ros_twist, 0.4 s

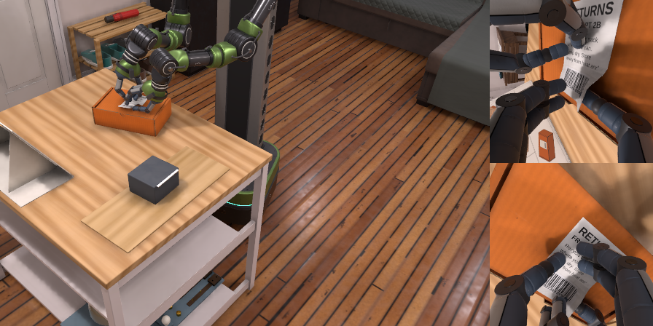R 530 -239 94, 0 0 -100, -77 64 0, 13, tips 0 -15 146, 12 14 147, -12 14 147. L 584 -200 102, 6 -78 -62, -5 62 -79, 16, tips 0 19 145, 12 -14 146, -12 -15 147. Base. Camera 1876 619 1051, -75 -22 -63, -32 94 6

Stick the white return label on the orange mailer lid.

right_twist: {linear: {x: -0.002, y: -0.001, z: -0.009}, angular: {x: 0.00, y: 0.00, z: 0.00}}
right_gripper: {position: 0.013}
right_thumb: {thumb_x: 0.000, thumb_y: 0.000, thumb_z: 0.000}
right_index: {index_x: 0.000, index_y: 0.000, index_z: 0.000}
right_middle: {middle_x: 0.000, middle_y: 0.000, middle_z: 0.000}
left_twist: {linear: {x: 0.000, y: 0.000, z: 0.000}, angular: {x: 0.00, y: 0.00, z: 0.00}}
left_gripper: {position: 0.017}
left_thumb: {thumb_x: 0.000, thumb_y: -0.003, thumb_z: 0.000}
left_index: {index_x: 0.000, index_y: 0.000, index_z: 0.000}
left_middle: {middle_x: 0.000, middle_y: 0.000, middle_z: 0.000}
cmd_vel: {linear: {x: 0.000, y: 0.000}, angular: {z: 0.000}}
